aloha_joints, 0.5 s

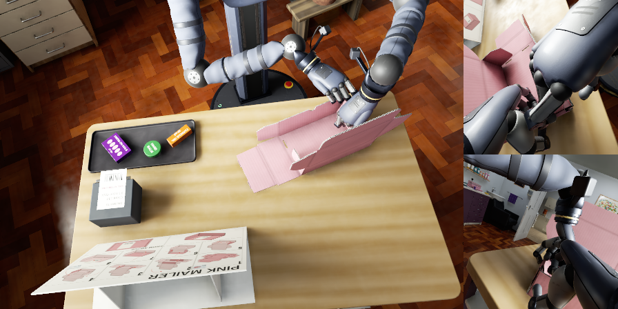R joints 31 10 -66 109 -17 -60 65, 490 134 59, 41 40 -82, 82 23 52, 30, tips 16 16 107, 16 80 108, 6 43 74, -10 40 66, -21 39 60. L joints 61 29 -61 83 72 -87 -33, 550 136 34, -7 36 -93, -18 91 37, 14, tips 15 -26 108, 18 -65 104, 6 -45 63, -10 -43 56, -22 -42 51. Torso joints 706. Camera 1003 -280 943, -45 4 -89, 28 95 -10
[1.062, 0.508, -1.067, 1.449, 1.248, -1.510, -0.576, 0.14, 0.015, -0.026, 0.108, 0.018, -0.065, 0.104, 0.006, -0.045, 0.063, -0.010, -0.043, 0.056, -0.022, -0.042, 0.051, 0.535, 0.168, -1.148, 1.897, -0.293, -1.055, 1.138, 0.32, 0.016, 0.016, 0.107, 0.016, 0.080, 0.108, 0.006, 0.043, 0.074, -0.010, 0.040, 0.066, -0.021, 0.039, 0.060, 0.706]

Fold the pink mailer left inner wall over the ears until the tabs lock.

[1.070, 0.493, -1.070, 1.435, 1.247, -1.517, -0.572, 0.22, 0.015, -0.021, 0.107, 0.017, -0.069, 0.104, 0.006, -0.045, 0.063, -0.011, -0.043, 0.056, -0.022, -0.042, 0.051, 0.530, 0.173, -1.150, 1.847, -0.254, -1.047, 1.137, 0.16, 0.016, 0.016, 0.107, 0.016, 0.066, 0.110, 0.006, 0.043, 0.074, -0.010, 0.040, 0.065, -0.021, 0.039, 0.059, 0.705]
